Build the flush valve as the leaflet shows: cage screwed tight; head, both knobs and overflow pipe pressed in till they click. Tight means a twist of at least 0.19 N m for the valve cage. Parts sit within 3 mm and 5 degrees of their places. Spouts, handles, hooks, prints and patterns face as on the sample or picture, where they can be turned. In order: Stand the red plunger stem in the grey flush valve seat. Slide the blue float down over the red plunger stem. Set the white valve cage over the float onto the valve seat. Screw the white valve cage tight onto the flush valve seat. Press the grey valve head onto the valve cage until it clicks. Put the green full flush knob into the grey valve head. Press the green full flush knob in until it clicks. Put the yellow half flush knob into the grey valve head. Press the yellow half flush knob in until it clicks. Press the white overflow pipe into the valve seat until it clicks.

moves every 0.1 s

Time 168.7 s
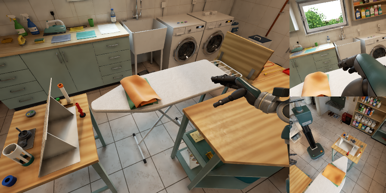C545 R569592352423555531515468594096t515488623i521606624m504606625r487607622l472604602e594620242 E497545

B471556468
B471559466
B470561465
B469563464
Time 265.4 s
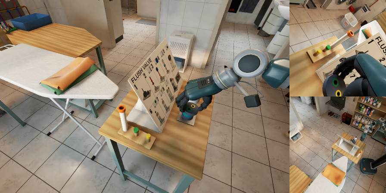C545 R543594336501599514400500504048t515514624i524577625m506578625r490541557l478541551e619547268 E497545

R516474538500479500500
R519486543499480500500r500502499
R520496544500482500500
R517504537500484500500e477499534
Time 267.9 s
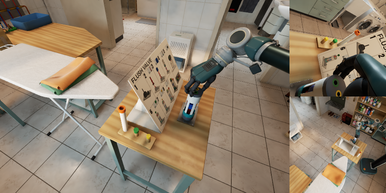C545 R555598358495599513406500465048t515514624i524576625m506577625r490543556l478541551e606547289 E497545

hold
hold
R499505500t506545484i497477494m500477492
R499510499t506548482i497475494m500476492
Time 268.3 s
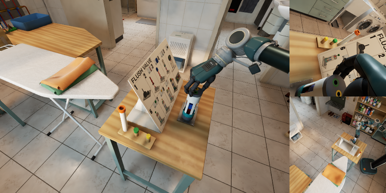C545 R555598359495599513406500466048t515514624i524576625m506577625r490543556l478541551e606547289 E497545

R499514499t506549481i497475493e499503502
R500517499e499503502
R500517500t505549482m500476492
Ri498476494
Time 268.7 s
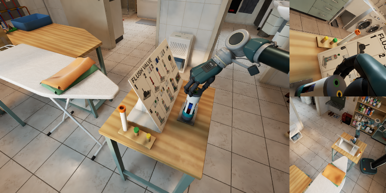C545 R555599360495599514406500466047t515514624i523575625m506576624r490543556l478541551e606547290 E497545

hold
hold
R500506500t502527495i499488498m500488497
R500498500t501500500i499500500m500499500
R499497500t500499500i500501500m500501500
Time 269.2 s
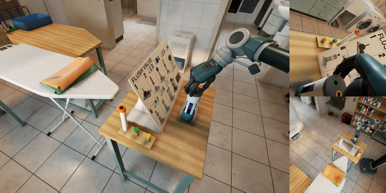C545 R555598359495599513406500466049t516513624i524576625m506577625r490543556l478541551e605546290 E497545

R499497499t500498500i499501500m500501500
R499496498t499498500i499501500m500501500
Rt499498500i499502500m500502500
Rt500494500i500508500m500508500r500498504l500500502
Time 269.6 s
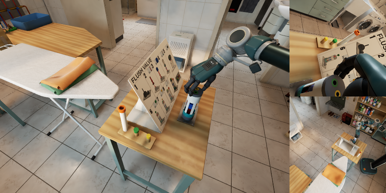C545 R555597359495599513406500465054t515510624i523579625m507580625r490543556l478541551e605546289 E497545

Rt500494500i500511500m500510500l500499503
Rt500496500i501507500m500507500r500498507l501498506
Rt500499500i500502500m500501500
R499498499t500501500r500500504l500500503
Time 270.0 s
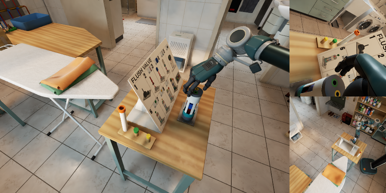C545 R555597359495599513406500465069t515505624i524588625m507588625r490541563l479539556e605546289 E497545

R499489499i500499500r500500502l500500502
R498479497r500500502l500500502
R497473487501499500500
R496475474502498501500r500500501e512492483
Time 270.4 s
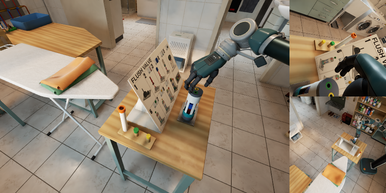C545 R554590356495599514406500465067t515506624i524587625m507587625r490541565l478539559e606544287 E497545

R494486460503497501500e520498471
R490498450504497501500e523504465
R482504449504497501500
R472504454503496502500
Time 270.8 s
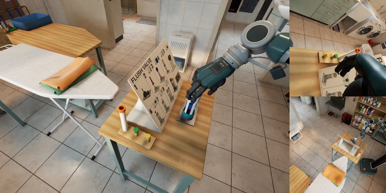C545 R550587338493598519408501461067t515506624i524587625m507587625r490541565l478539559e615545274 E497545

R462502463503496502500
R455502470503497502500
R450502475503497502500e494495510
R449504479503496502500e490493517
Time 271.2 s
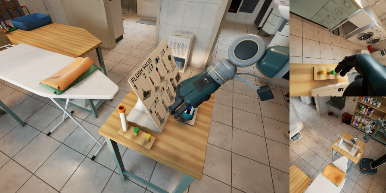C545 R531588325489597523410501456067t515506624i524587625m507587625r490541566l478539559e616545274 E497545

R449509485503496502500e486493523
R451517491503496502500e482496528
R454525500503496503500e479500531
R458532508504497503500
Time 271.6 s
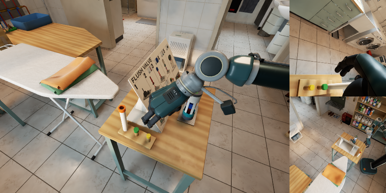C545 R510595321485595527413500451067t515506624i524587625m507587625r490541566l478539559e607542286 E497545

R464537514504497503500
R468540518503497503500
R472541519503497502500e475518527
R475539517504497502500e478518522
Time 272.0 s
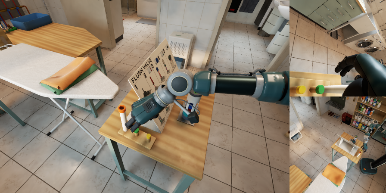C545 R496612328481593530415500447067t515506624i524587625m507587625r490541566l478539559e596548299 E497545

R484532511503497502500e485517514
R493524504502498501500
R498513501
hold
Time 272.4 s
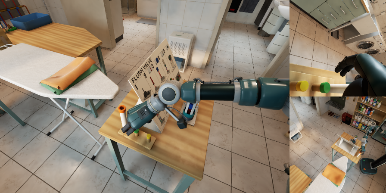C545 R492622331479592532417500445067t515506624i524587625m507587625r490541566l478539559e592553303 E497545

R499500499
hold
R499501499t500503500i500496500m500497500
R500507500t500505500i500494500m500495500
R500513500t500505500m500495500
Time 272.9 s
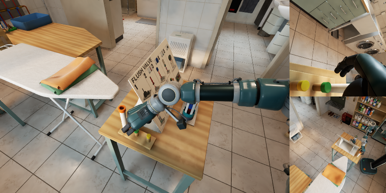C545 R492624332479592532417500445061t515508624i524584625m507585625r490541566l478539559e592554303 E497545

R499515499t500505500i500495500m500495500
R499514499t500504500i500495500m500495500
R499508499500500501500t500504500i500495500m500495500
R499502499t500504500i500495500m500495500
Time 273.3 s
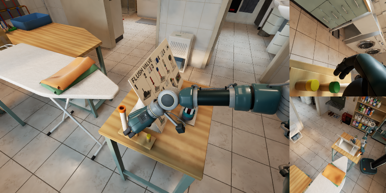C545 R492629332478592532417500445050t515513624i524578625m506578625r490541566l478539559e591557303 E497545

Rt500504500i500495500m500495500
Rt500504500i500495500m500495500
Rt500504500i500496500m500495500
Rt500504500i500496500m500495500
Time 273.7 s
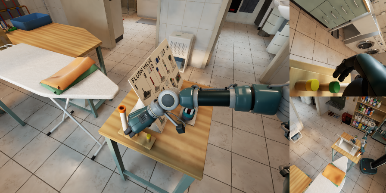C545 R492629332478592532417500445039t515518624i524572625m506572625r490541566l478539559e591558303 E497545

Rt500504500i500496500m500495500
Rt500504500i500496500m500495500
Rt500504500i500496500m500495500
Rt500504500i500496500m500495500
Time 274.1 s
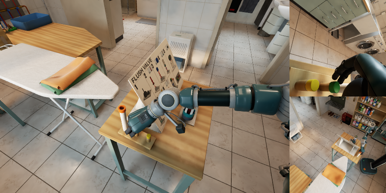C545 R492629332478592532417500445030t515522624i524568625m506567625r490541566l478539559e591558303 E497545

Rt499505500i500496500m500495500
Rt499505500i500496500m500495500
Rt500505500i500496500m500495500
Rt500505500i500496500m500501500
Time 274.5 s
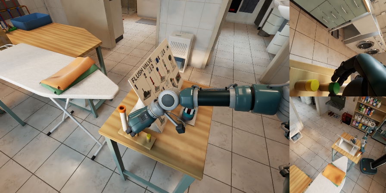C545 R492629332478592532417500445019t515528625i524562625m506561626r490541566l478539559e591558303 E497545

Rt500500499i500495500m500501500
Rt500504499i500499500m500496499
Rt501512497i499495498m499491497r500500498l501500499
Rt502515497i499495498r500500497l501500497
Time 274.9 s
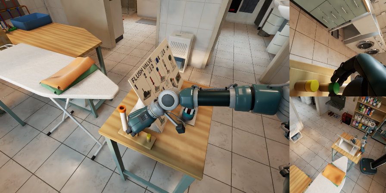C545 R492629332478592532417500445018t515528624i524561626m507561626r490541565l478539559e591558303 E497545

R499498499t502517495i499493497m499492496
R499490499r500500497
R499480499t501516495r500500497l500500498
R500467499501502499500l500500498e505479496
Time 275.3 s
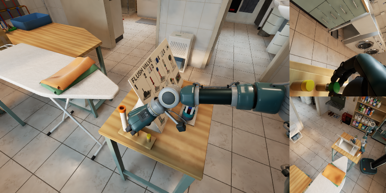C545 R492625332478592532417499445015t515530624i524561625m506560625r490540561l479539556e592556303 E497545

R501457499500505499500r500500497l500501498e506473494
R506452501500508500500e509472489
R512452504500510500500r500501497l500501498
R516452506500510499500
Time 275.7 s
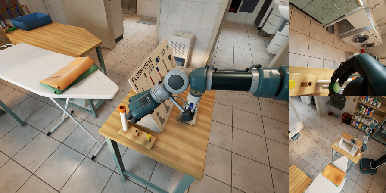C545 R495605333482592535411500454015t515530624i524561625m506560625r490541558l479541553e596544298 E497545

R518453507500510499500
R523456509500511500500r499501499l500501498e516483479
R528461510500512500500
R535470513500512500500
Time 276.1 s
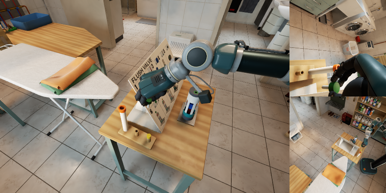C545 R504588336487592537406500467015t515530624i524561625m506560625r490542557l478541552e603537289 E497545

R541479516500512500500t500515496i498492498r500501499
R544489518500512499500
R545496518500511499500e517506477
R545498517500511499500e515506478
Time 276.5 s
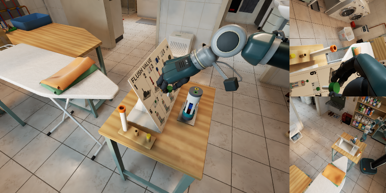C545 R525580345494592538401500486016t515530624i523560625m506560625r490543556l478542551e611539279 E497545

R546499517501511499500e514508479
R546500518501510500500e512508481
R545500517500510500500
R537504514500509499500
